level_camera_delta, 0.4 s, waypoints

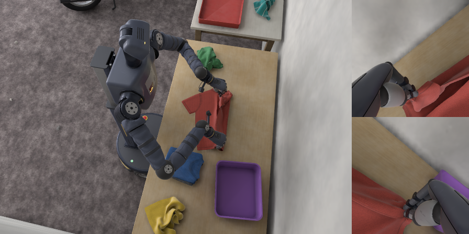R 212 1534 607, -1 100 0, 97 1 -22, 0, tips 15 42 125, 21 52 126, 4 50 126, -12 47 121, -28 49 110. L 244 1491 904, 18 98 -4, -96 18 22, 0, tips 12 -48 123, 21 -44 124, 2 -48 126, -12 -46 122, -28 -49 109. Base. Camera 2382, -2 89 45, 100 2 0

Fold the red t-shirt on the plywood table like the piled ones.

R502499499500500500500t505536481i498479490m501489494r500500500l500500500 L502498499500500501500t508467482i498516491m504512493l500500500 B500500500
